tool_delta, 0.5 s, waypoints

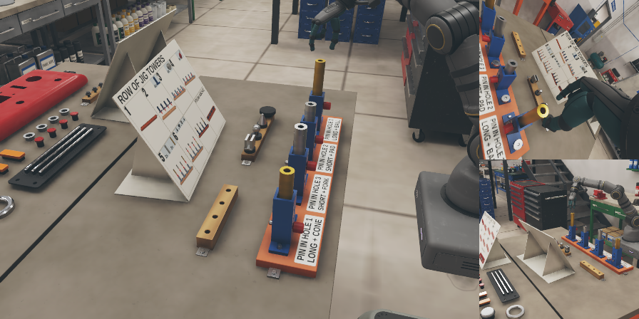R 222 364 1131, -2 100 -1, -97 -2 -25, 29, tips 13 11 105, 14 67 106, 6 37 60. Base. Camera 1521, 0 54 84, 100 0 0

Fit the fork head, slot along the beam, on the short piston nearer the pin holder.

R500501472500500500501t500500500i499501500m500500502 B500500500
